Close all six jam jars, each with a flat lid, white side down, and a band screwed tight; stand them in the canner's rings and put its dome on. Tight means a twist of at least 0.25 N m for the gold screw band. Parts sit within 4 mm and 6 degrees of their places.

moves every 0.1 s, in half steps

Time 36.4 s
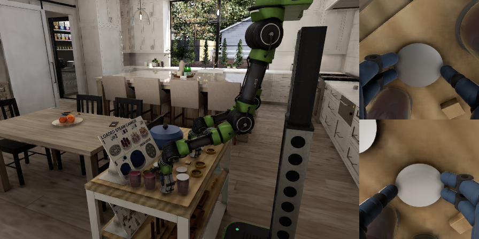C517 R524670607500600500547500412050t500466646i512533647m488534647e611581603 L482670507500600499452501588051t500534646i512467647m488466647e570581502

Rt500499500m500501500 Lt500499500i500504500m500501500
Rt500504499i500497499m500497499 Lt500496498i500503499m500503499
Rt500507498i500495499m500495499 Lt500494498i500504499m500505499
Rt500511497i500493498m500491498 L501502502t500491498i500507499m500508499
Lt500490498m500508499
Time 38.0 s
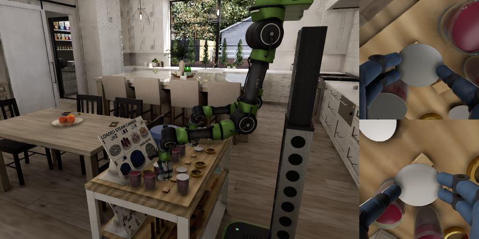C517 R520651609500600499546499411045t500469645i512530646m488531646e613581604 L479652509500600499454501589044t500530645i512469647m488468647e572581503

R412448529499510498500 L431440537499510498500
R409470530499508498500 L426462541499510498500
R418484527500508500500 L432480536500508500500
R443492519 L453490528500506500500
R472496511 L478494515
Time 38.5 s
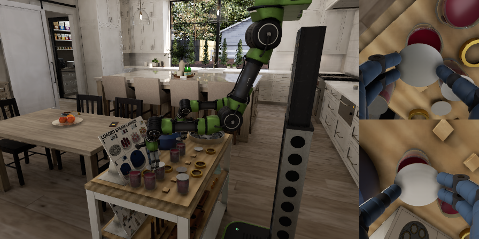C517 R502644614501600498540498408045t500469645i512530646m488531646e594575604 L464644517501600498460502592044t500530645i512469647m488469647e558578504

hold
hold
R503498501
hold
R505514502 L495514498
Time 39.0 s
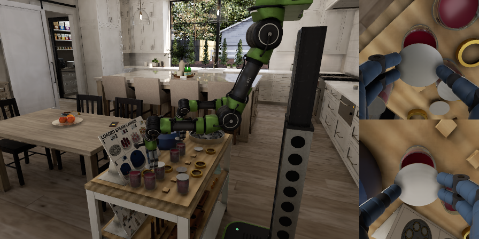C517 R501643615501600498540498408045t500469645i512530646m488531646e593575604 L464643518501600498460502592044t500530645i512469647m488469647e556577504

R515536505501500502500 L486536491503500501500
R520552507503500501500 L485550489
R517550506 L490550491
R510536503 L499536496501500502500
L502520499
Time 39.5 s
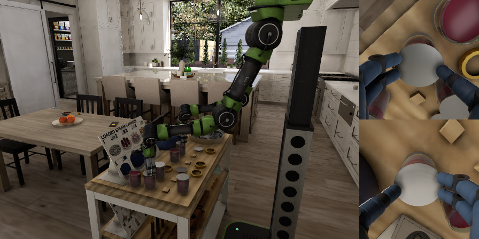C517 R503653616501600499540499408045t500469645i512530646m488531646e594575604 L461653516500600499460501592044t500530645i512469647m488469647e552575503

hold
hold
hold
hold
Rt500508499i500495499m500494499 L503500501t500491498i500507499m500508499
R502496499t500499500i500503500m500502500 L503496501t500501500i500498500m500499500
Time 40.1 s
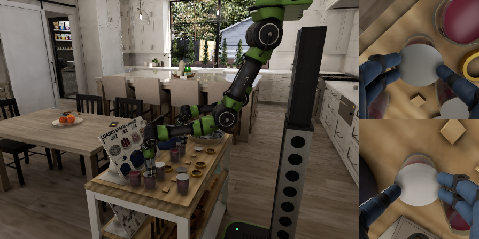C517 R503653616500600499540499408045t500469645i512530647m488531646e594575604 L461653516500600499460501592045t500530645i512469647m488469647e552575503

R503486501t500488501i500512500m500512500 L503478501t500513500i500488500m500489500
R505474502t500484500i500516500m500515500 L509458507t500517500i500485500m500486500
R516458509500502500500t500485500 L538450534500508500500t500516500i500486500m500486500
R535452518500504500500t500492500m500507500 L572456566500516500500t500508500m500492500
R563460533498508501500 L598470594500524500500i500497500m500497500
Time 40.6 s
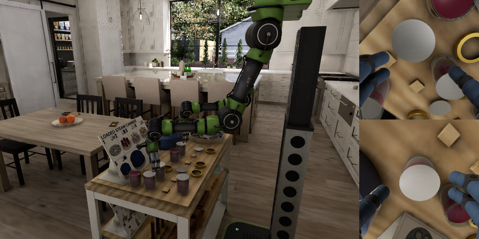C517 R505647617500600500539499408074t500453645i512545647m488545646e598577605 L466646521500600499464501593075t500547645i512455647m488455647e558578504

R587476545498512501500i500501500 L610484607500528500500
R601490552498516501500 L614494612499532498500
R603500553499516498500 L614500612499534498500
R596508550499516498500t500501500 L611506610499534498500
R584516544499514498500 L606514604499534498500
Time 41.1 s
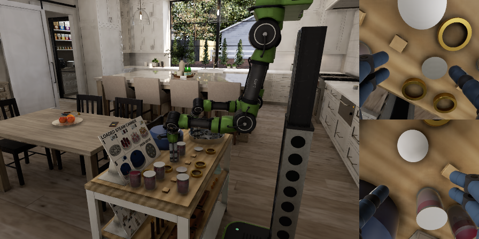C517 R527645629500600498528498404076t500452645i512546647m488546646e617582607 L493645547500600498490502599076t500547645i512454647m488454647e576582507

R563524533499512498500 L587522583500530500500
R543528521500508500500 L562528559500522500500
R522520511 L535522533502512499500
R510510503
hold
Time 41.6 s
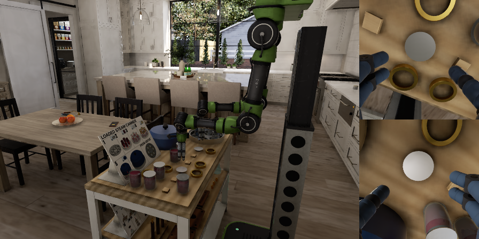C517 R534649632500600498523498403076t500453645i512546647m488546646e624582607 L503649557500600498502502600076t500547645i512454647m488454647e582582507

hold
hold
hold
hold
R502522499t500505500i500495500m500495500 L502522499t500495500i500504500m500505500
R502548499502500499500 L501546497503500501500
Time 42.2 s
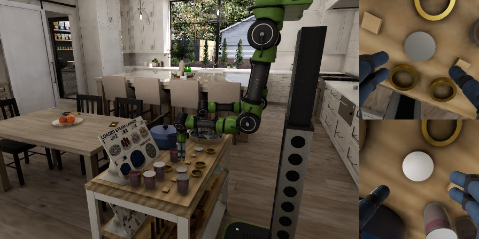C517 R534650632500600498523498403074t500454645i512546647m488545646e624582607 L503650557500600498502502600075t500547645i512454647m488455647e581582507

R502578499t500505500i500495500m500495500 L499578498t500495500i500504500
R499594498503500501500i500498500m500498500 L499594498t500498500i500501500m500501500
R502588499t500506500i500495500m500495500 L502588499t500495500i500504500m500504500
R502568499t500502500i500498500m500498500 L502568499t500498500i500501500m500501500
R504540499t500499500i500499500m500499500 L504540499t500494500i500505500m500505500
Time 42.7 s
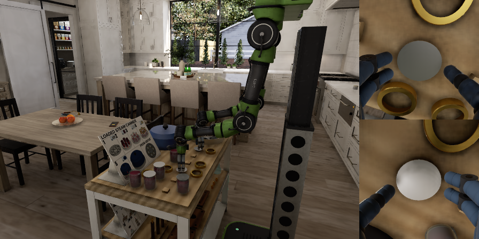C517 R534668632500600499523499403061t500461645i512539647m488539646e619582607 L503668557500600499502501600063t500540645i512459647m488460647e577582509

R502516499t500498500m500501500 Lt500501500i500501500m500500499
Lm500499500
Lt500503500m500498500
Lm500499500
Rt500504500i500496500m500496500 Lt500496500i500504500m500504500
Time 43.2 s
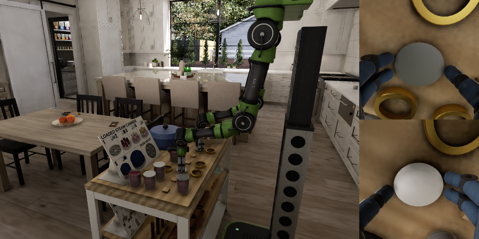C517 R534671632500600499523499403063t500459645i512539647m488539646e618582607 L503670557500600499502501600064t500541645i512460647m488460647e577582509

Rt500512500i500488500m500488500 Lt500488500i500512500m500512500
Rt500512500 Lt500488500m500512500
Rt500508500i500488500m500492500 Lt500492500i500508500m500512500
Rt500504499i500496499m500497499 Lt500497499i500503499m500503499
Rt500505499i500496499m500496499 Lt500494499i500505499m500504499
Rt500507498i500495499m500495499 Lt500493498i500505498m500505498
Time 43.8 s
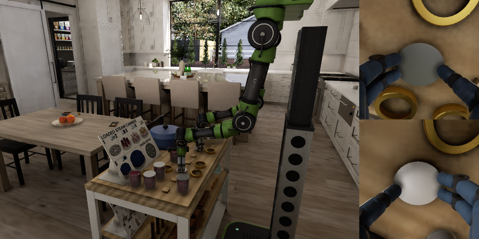C517 R534670632500600499523499403044t500469645i512530647m488531646e618582607 L503670557499600499502501600045t500531645i512469647m488469647e577582509

R503500501 L503498501t500492498i500506499m500506499
R503496501t500508498i500494499m500494499 L503496501t500491498i500507499m500507499
Rt500509498i500493498m500493498
R502492499 L502492499t500490497i500508498m500508498
R501474497 L501470497
